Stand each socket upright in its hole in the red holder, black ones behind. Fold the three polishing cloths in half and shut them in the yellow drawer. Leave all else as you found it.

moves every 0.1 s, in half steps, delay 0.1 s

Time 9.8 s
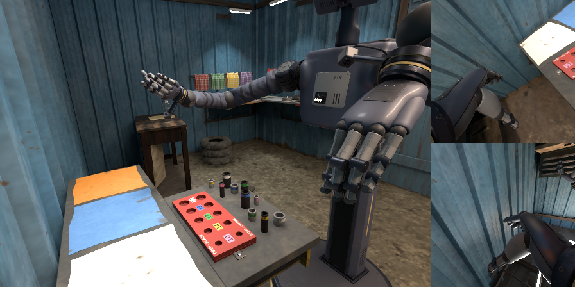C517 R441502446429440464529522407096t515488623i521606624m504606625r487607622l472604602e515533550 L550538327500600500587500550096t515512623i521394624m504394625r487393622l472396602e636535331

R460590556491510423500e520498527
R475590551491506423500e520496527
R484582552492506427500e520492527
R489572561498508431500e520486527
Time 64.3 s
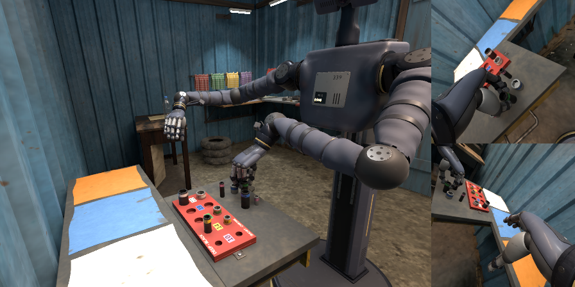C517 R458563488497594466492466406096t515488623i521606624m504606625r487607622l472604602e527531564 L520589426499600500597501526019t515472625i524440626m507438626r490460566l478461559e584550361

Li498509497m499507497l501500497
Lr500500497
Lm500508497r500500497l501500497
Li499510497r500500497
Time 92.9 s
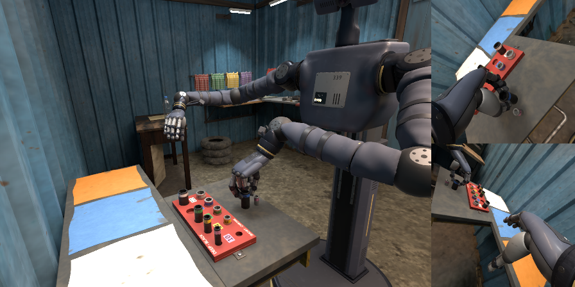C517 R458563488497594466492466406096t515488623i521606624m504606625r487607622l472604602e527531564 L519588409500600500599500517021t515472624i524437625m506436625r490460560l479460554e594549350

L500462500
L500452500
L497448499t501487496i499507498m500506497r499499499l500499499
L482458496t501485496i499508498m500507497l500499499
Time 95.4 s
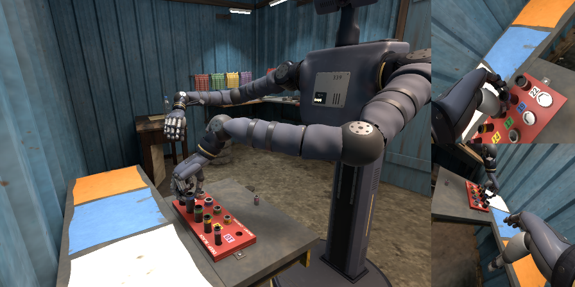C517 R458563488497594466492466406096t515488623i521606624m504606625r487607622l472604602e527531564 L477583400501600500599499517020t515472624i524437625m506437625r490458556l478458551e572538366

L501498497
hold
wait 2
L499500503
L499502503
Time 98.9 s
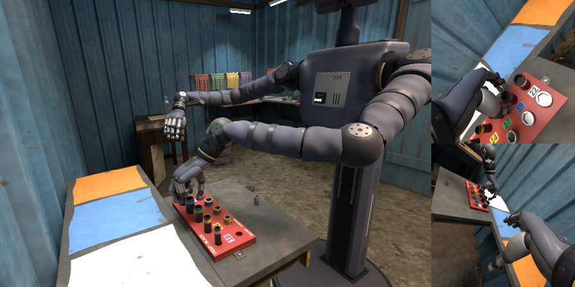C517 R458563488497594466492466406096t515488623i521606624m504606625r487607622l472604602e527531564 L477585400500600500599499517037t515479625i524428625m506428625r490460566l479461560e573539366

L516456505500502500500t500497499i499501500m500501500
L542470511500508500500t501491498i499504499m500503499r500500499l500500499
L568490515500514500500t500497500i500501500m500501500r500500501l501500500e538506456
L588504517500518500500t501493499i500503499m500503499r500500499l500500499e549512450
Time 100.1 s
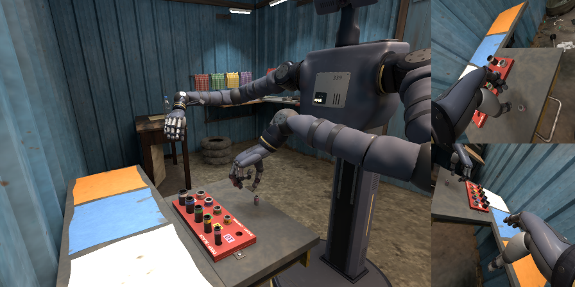C517 R458563488497594466492466406096t515488623i521606624m504606625r487607622l472604602e527531564 L523582411499600500599501486028t515475625i524431626m506432625r490460566l478461560e597545345

L527538506
L510542505e513512502
L503540501
L500530500500502500500
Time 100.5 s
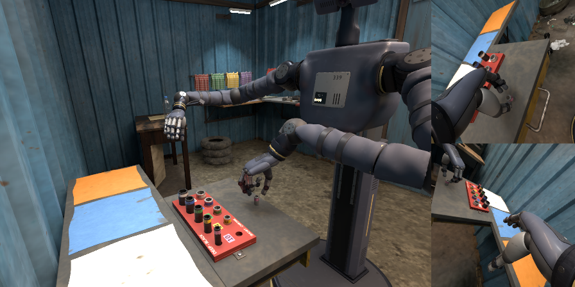C517 R458563488497594466492466406096t515488623i521606624m504606625r487607622l472604602e527531564 L528590412499600499599500483028t515475625i524431626m506432625r490460566l478461560e603548344

L502520499
L499508498
hold
hold
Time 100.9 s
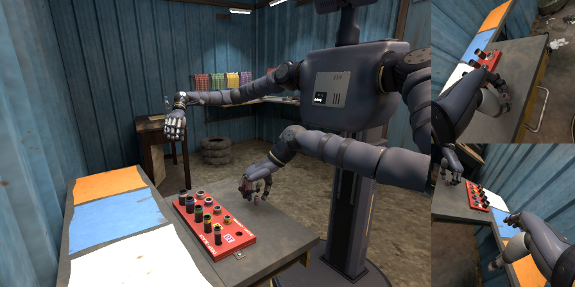C517 R458563488497594466492466406096t515488623i521606624m504606625r487607622l472604602e527531564 L528594412499600500598500482028t515475625i524431626m506432625r490460566l478461560e604549345

hold
Lt500494500i500506500m500504501
hold
Li500507499m500505500
Lt500495500i500507500m500506500
Lt500495500i500506500m500506500
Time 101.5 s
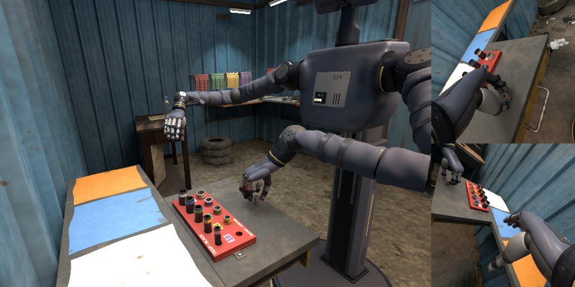C517 R458563488497594466492466406096t515488623i521606624m504606625r487607622l472604602e527531564 L528594412499600500598500482018t515470625i524437626m506436626r490460566l478461560e604549345

Li500505500m500505500
Li500507500m500506500
Li500502499m500502499
Lt501491497i499504498m500503498r500500499l501500499
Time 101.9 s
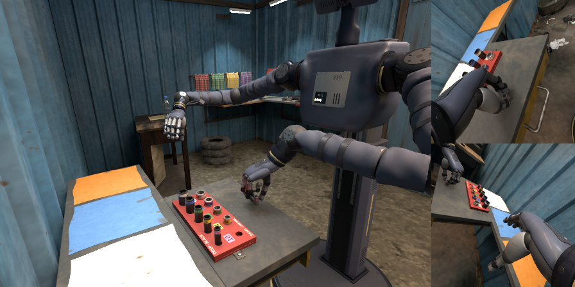C517 R458563488497594466492466406096t515488623i521606624m504606625r487607622l472604602e527531564 L528594412499600500598500482010t515467625i524443626m506441626r490460566l478461560e604549345

Lt502483495i498505497m500505497r500500497l501500497
Lt502480493i498508497m500507496
Lt502482494m500508496r500500497l501500497
Li498510497m499509496r500500497l501500497
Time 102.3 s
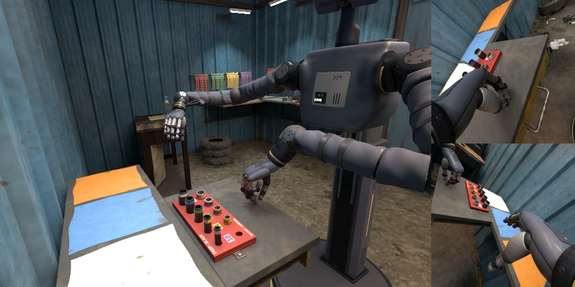C517 R458563488497594466492466406096t515488623i521606624m504606625r487607622l472604602e527531564 L528594412499600500598500482008t515465624i524443626m506441625r490460564l479461558e604549345

Lr500500497
Lr500500497l500500498
Lr500500497l500500498
hold
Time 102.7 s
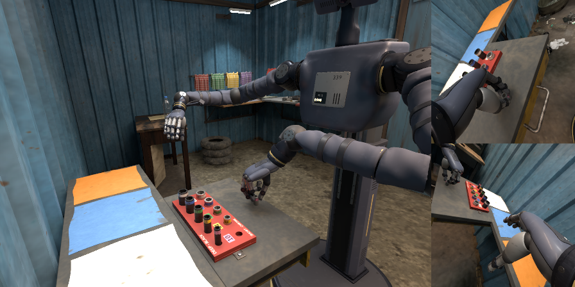C517 R458563488497594466492466406096t515488623i521606624m504606625r487607622l472604602e527531564 L528594412499600500598500482007t515465624i524444626m506442625r490460561l479461555e604549345

L500494500r500499498l500499498
L500486500
L500474500
L500460500t501483494r499499499l500499499
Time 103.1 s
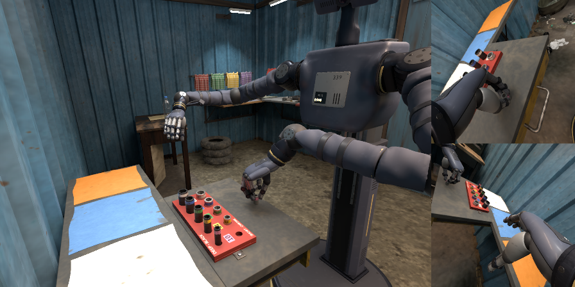C517 R458563488497594466492466406096t515488623i521606624m504606625r487607622l472604602e527531564 L528592412499600500598500482007t515465624i524444626m506442625r491460558l479460553e604549345

L496454489
L489460472
L477476451r500499499l500499499
L469490432
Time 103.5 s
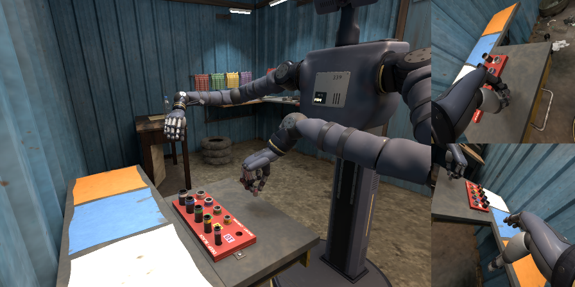C517 R458563488497594466492466406096t515488623i521606624m504606625r487607622l472604602e527531564 L527584409499600499598501482007t515465624i524444626m506442625r490459557l478459552e603544343

L465496421502498499500
L464500419r500498499
L464500419
L465500421e508474485
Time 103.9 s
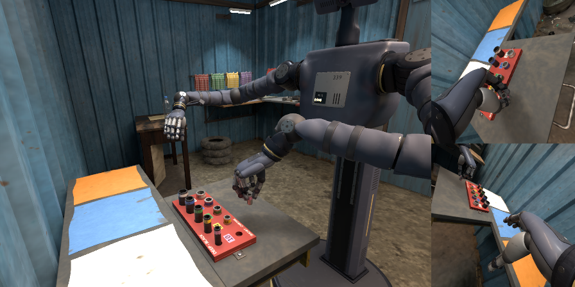C517 R458563488497594466492466406096t515488623i521606624m504606625r487607622l472604602e527531564 L520583394500600500599500483007t515465624i524444626m506442625r490458556l478458551e606540338

L466500425500500500500e504478488
L468500429
L475508443
L483518463
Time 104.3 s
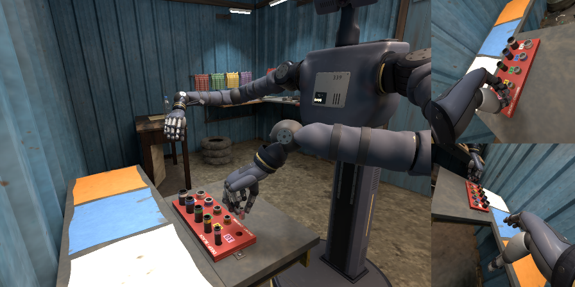C517 R458563488497594466492466406096t515488623i521606624m504606625r487607622l472604602e527531564 L512583377500600500598500483007t515465624i524444626m506442625r490457556l478458551e608536336

L494524481
L497524492
L499516498
L501508502
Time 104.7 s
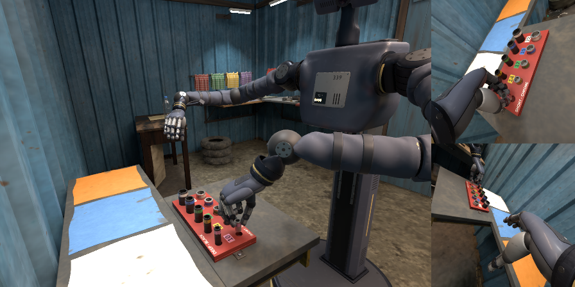C517 R458563488497594466492466406096t515488623i521606624m504606625r487607622l472604602e527531564 L510587372500600500599500483007t515465624i524444626m505442625r490457556l478458551e608537336

hold
hold
hold
L503500501
L505500503
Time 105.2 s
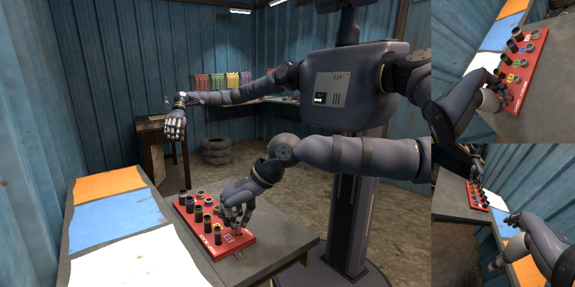C517 R458563488497594466492466406096t515488623i521606624m504606625r487607622l472604602e527531564 L510588372500600500599500483007t515465624i524444626m506442625r490457556l478458551e608537337

L504502501
L502504499
L500506500
L500508500
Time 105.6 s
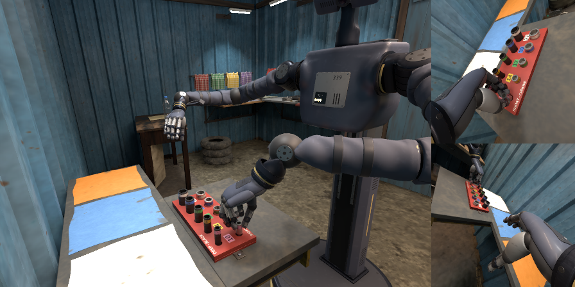C517 R458563488497594466492466406096t515488623i521606624m504606625r487607622l472604602e527531564 L511589372500600500599500483007t515465624i524444626m505442625r490457556l478458551e608538337

L500510500
L500510500
L500508500
L500506500
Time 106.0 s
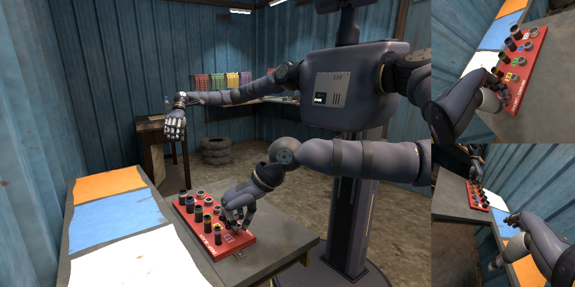C517 R458563488497594466492466406096t515488623i521606624m504606625r487607622l472604602e527531564 L510591372500600500599500483007t515465624i524444626m505442625r490457556l478458551e608539337

hold
Li498509496m500508497
hold
hold
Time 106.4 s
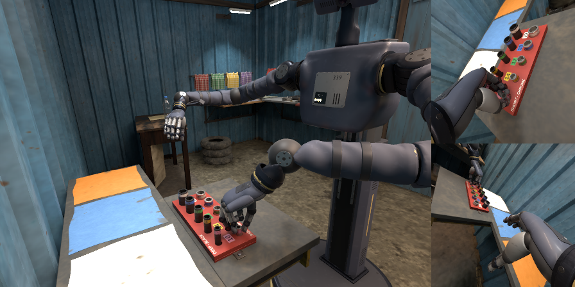C517 R458563488497594466492466406096t515488623i521606624m504606625r487607622l472604602e527531564 L510592372500600500599500483007t515465624i524444626m506442625r490457556l478458551e608539337

L502500499t501491497i499505498m500504498
Lt501500500i500500501m500500499
Lt500502500i500498500m500499500
Lt500503500i500497500m500497500
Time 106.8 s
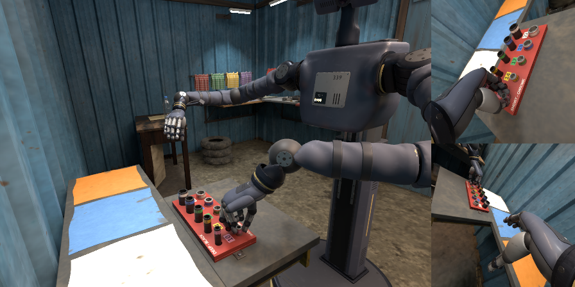C517 R458563488497594466492466406096t515488623i521606624m504606625r487607622l472604602e527531564 L511592372500600500599500483008t515465624i524444626m506441625r490457556l478458551e608539337

Lt500503500i500496500m500496500
Lt500507500i500490500m500492500r500501502l500501501
Lt500505500m500495500r500504504l501503503
Li500495500r500501505l501502505
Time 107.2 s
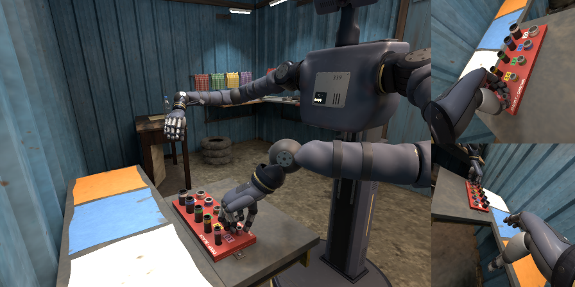C517 R458563488497594466492466406096t515488623i521606624m504606625r487607622l472604602e527531564 L511592372500600500599500483017t515470625i524439626m506436625r490457556l478459551e608539337

Li500499500m501500500r500501503
Lr500499504
Ll500499503
Lr500499503
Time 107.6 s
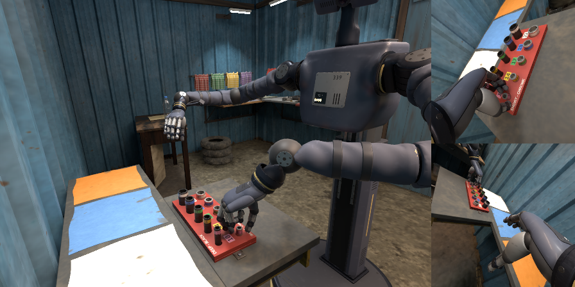C517 R458563488497594466492466406096t515488623i521606624m504606625r487607622l472604602e527531564 L511592372500600500599500483025t515473625i524434626m506434625r490459561l479461556e608539337

Lr500500502l500500503
hold
Lr500501501
L500496500r500501501
L501488502
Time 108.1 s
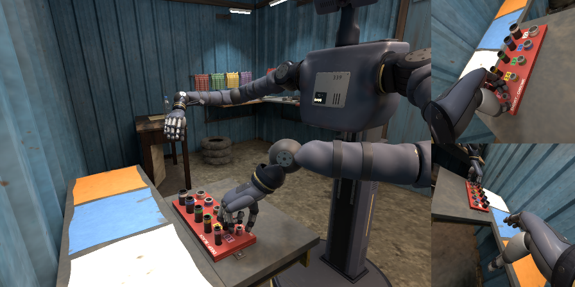C517 R458563488497594466492466406096t515488623i521606624m504606625r487607622l472604602e527531564 L511592372500600500599500483025t515473625i524434626m507434625r490459565l478461559e608539337

L500474500r500501501
L500458500
L501452504t500499500i500501500m500501500
L506458511499496504500
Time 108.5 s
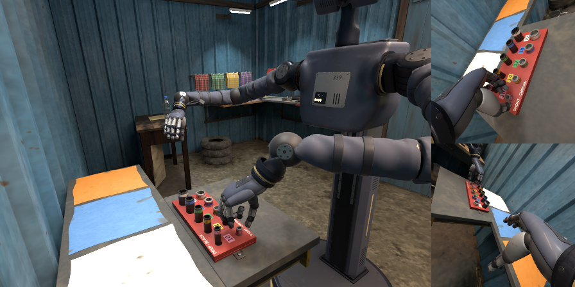C517 R458563488497594466492466406096t515488623i521606624m504606625r487607622l472604602e527531564 L511586372500600500599500483025t515473625i524434626m507434625r490460566l479461559e608537336

L508472518499492509500
L511486521496488514500
L513498527496484518500
L515506531496482520500
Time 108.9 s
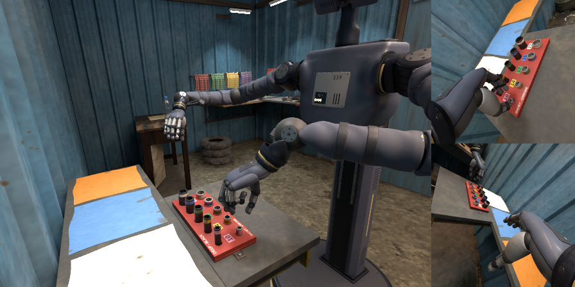C517 R458563488497594466492466406096t515488623i521606624m504606625r487607622l472604602e527531564 L512580376494600499599506488023t515472625i524434626m507435625r490460566l479461559e610537335

L516506535497482522500
L516506535497484522500e516532511
L516508535496484520500
L516508535496484520500
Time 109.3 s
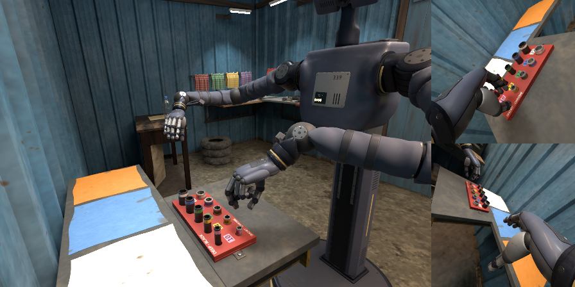C517 R458563488497594466492466406096t515488623i521606624m504606625r487607622l472604602e527531564 L515581382479598494598521501023t515472625i524435626m507435625r490460566l479461559e614543337

L516508535496482520500
L515508533494482521500
L516508535494482521500
L516508535497482522500
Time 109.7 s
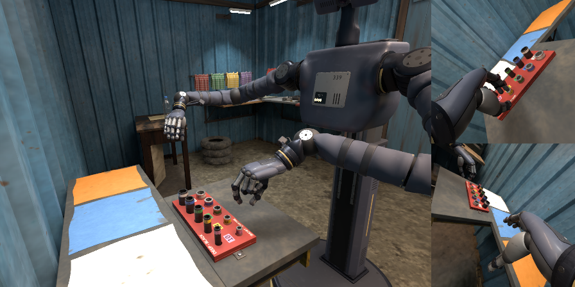C517 R458563488497594466492466406096t515488623i521606624m504606625r487607622l472604602e527531564 L517582389465593488593536512023t515472625i524435626m507435625r490460566l479461559e616553343

L514508535497482522500
L514508535496484520500
L514508535494484521500
L515508533494482521500e500540544
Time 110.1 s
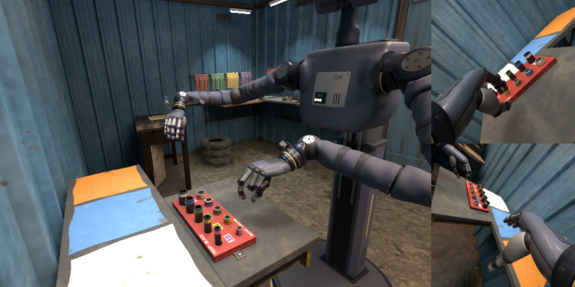C517 R458563488497594466492466406096t515488623i521606624m504606625r487607622l472604602e527531564 L520584397453586481583550523023t515472625i524435626m507435625r490460566l479461559e618564351

L515508533496482520500
L513508533496482520500
L513508532496484518500
L511506528495486516500
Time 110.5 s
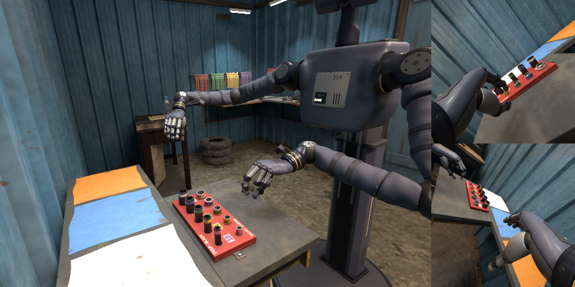C517 R458563488497594466492466406096t515488623i521606624m504606625r487607622l472604602e527531564 L523585403444578472571563531023t515472625i524435626m507435625r490460566l479461559e618572361

L507506521498490513500
L505504515499494509500
hold
hold
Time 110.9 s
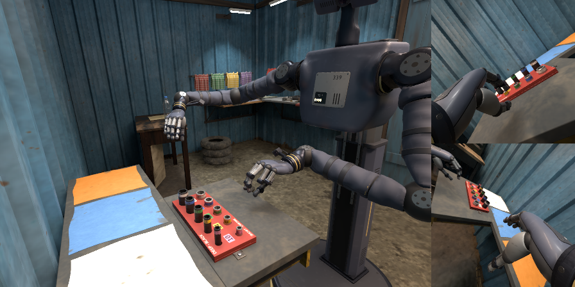C517 R458563488497594466492466406096t515488623i521606624m504606625r487607622l472604602e527531564 L524586408439571465562570535023t515472625i524435626m507435625r490460566l479461559e618577368

L500500500500500500500
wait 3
B499500500
B491500500
B476500500
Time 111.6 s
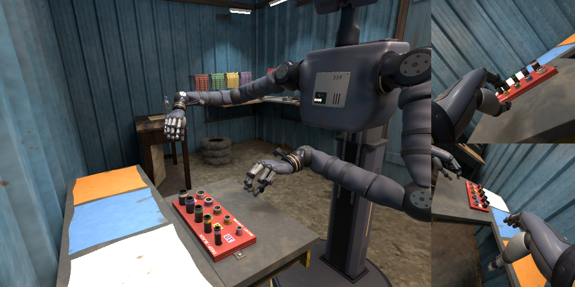C517 R458563488497594466492466406096t515488623i521606624m504606625r487607622l472604602e527531564 L525586408439571465562570535023t515472625i524435626m507435625r490460566l479461559e618577369

L505498503 B461500500
B451500501
B449500501
B453500501
